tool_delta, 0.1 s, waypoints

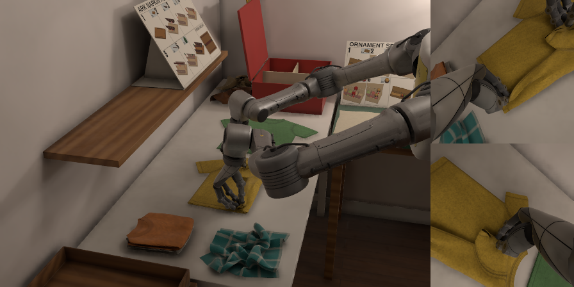R 62 859 1537, 44 88 -16, -83 47 31, 1, tips 18 43 133, 26 60 136, 6 62 135, -11 65 132. L 45 859 1306, 43 89 -17, 83 -46 -31, 0, tips 18 -46 132, 26 -60 136, 6 -63 134, -11 -66 132. Base. Camera 888, -2 45 89, 100 4 0

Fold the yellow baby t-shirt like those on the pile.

R500503498492500500528t497482502i500513499m501511500r500505498 L500497499508500500530t497520502i500486500m500489501r500494499 B500500500
